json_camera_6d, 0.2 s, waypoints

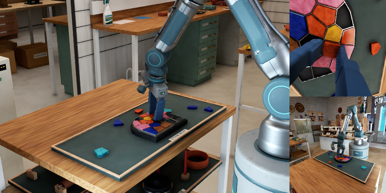R 35 63 1468, -6 85 53, -38 -51 77, 32. Base. Camera 1516, -1 -93 -35
{"arm": {"position": [0.035, 0.063, 1.468], "rotation": [-0.921, 0.156, -0.356, -0.384, -0.507, 0.771], "gripper": 0.032}, "base": [0.000, 0.000, 0.000]}

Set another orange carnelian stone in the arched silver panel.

{"arm": {"position": [0.035, 0.063, 1.468], "rotation": [-0.922, 0.149, -0.358, -0.382, -0.510, 0.771], "gripper": 0.042}, "base": [0.000, 0.000, 0.000]}
